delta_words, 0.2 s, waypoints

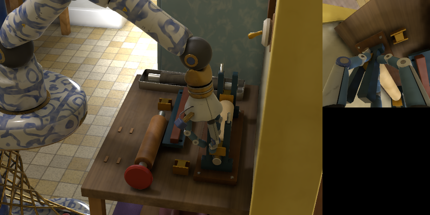R 114 743 975, 16 99 -2, -36 8 93, 23, tips 0 -22 147, 10 5 142, -21 13 147. Base. Camera 840, 0 55 84, 100 0 0

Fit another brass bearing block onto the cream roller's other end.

R right 0 tipaway 0 close 1i500500499m500500500
